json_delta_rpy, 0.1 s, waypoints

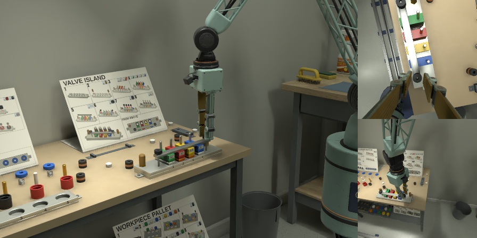R 183 -585 98, 0 0 -100, -83 -56 0, 37. Base. Camera 1758 -305 621, -93 -23 -28, -23 97 -2

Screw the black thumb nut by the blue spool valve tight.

{"arm": {"position": {"x": 0.0, "y": 0.1, "z": -0.5}, "rotation": {"roll": -0.5, "pitch": 0.1, "yaw": 29.8}, "grip": 0.22}, "base": {"forward": -0.2, "left": 0.1, "turn_left": 0.0}}
